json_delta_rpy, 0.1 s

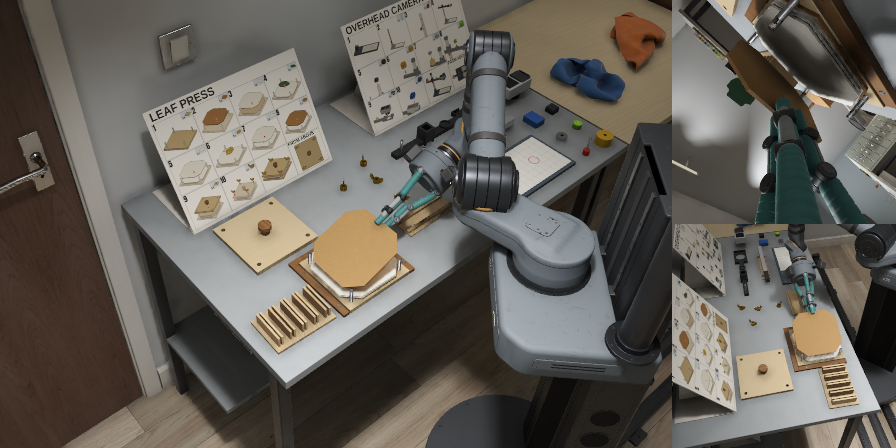R 373 -206 901, 65 67 -37, -26 -26 -93, 8. Base. Camera 376 953 2057, 6 -70 -71, -100 -9 1

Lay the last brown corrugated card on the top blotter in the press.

{"arm": {"position": {"x": 0.5, "y": 0.5, "z": -3.5}, "grip": 0.00}}
